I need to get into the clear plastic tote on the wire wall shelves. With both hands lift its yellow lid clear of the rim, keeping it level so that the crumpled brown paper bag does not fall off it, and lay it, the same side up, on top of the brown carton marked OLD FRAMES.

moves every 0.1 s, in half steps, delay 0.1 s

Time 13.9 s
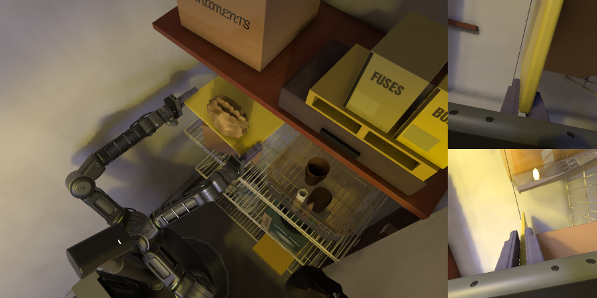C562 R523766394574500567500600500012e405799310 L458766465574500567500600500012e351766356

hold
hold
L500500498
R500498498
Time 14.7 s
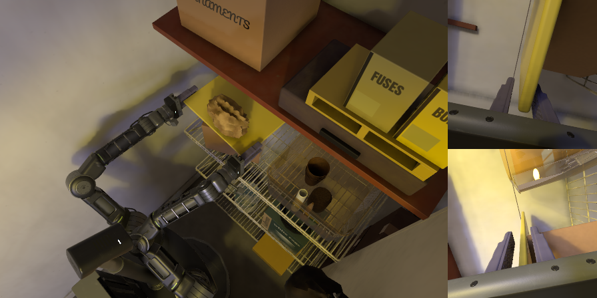C562 R523766394574500567500600500030e405799309 L458767466574500567500600500030e351767357

R512488461e498500498 L466492500
R505474453500500500516e498506502 L455486491500500500516
R491450451e498508504 L445474475
R475426452500500500515e500502502 L442462460500500500519
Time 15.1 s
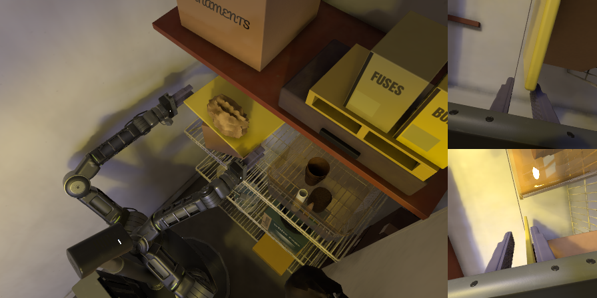C562 R525763385574500567500600500040e405799309 L449765466574500567500600500036e338777360

R469420457e502498500 L443458452
R468426461e502492496 L447462451
R475446470e500494496 L462472462
R482468480e500502502 L477482474
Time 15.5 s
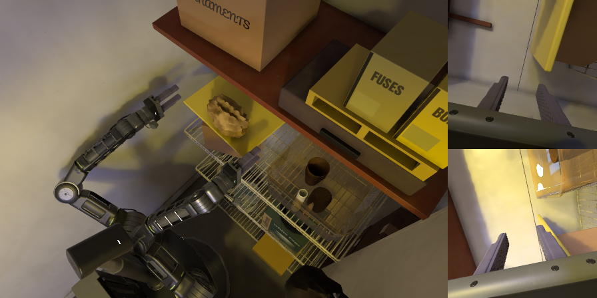C562 R518746377574500567500600500050e405798309 L437757456574500568500600500051e327787357

R493488491 L491492487
hold
R502498498 L502498496
hold
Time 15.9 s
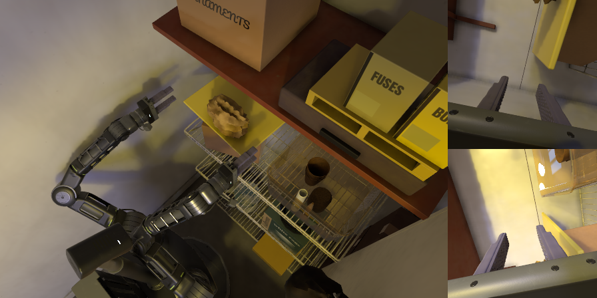C562 R516744375574500567500600500050e405798309 L435755454574500567500600500051e326788357

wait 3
R504500496 L504498496
hold
R504500496
hold
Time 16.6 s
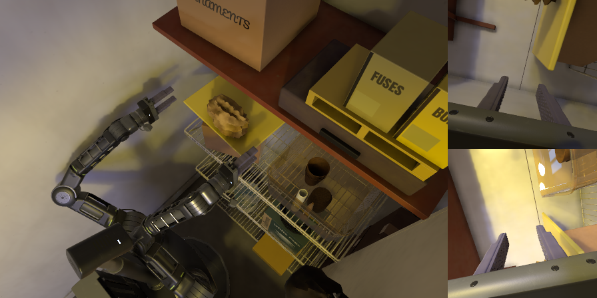C562 R517744375574500567500600500050e405798309 L435755454574500567500600500051e326788356

hold
hold
hold
hold
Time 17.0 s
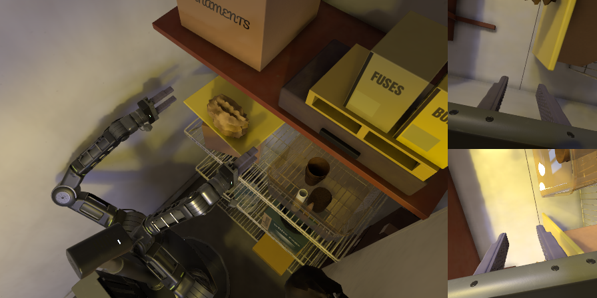C562 R517744375574500567500600500050e405798309 L435755454574500567500600500051e326788356

hold
hold
hold
hold
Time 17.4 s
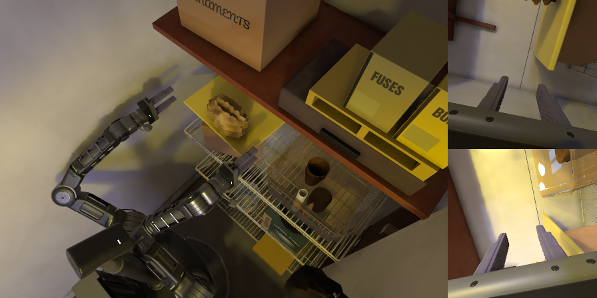C562 R517744375574500567500600500050e405798309 L435755454574500567500600500051e326788356

done
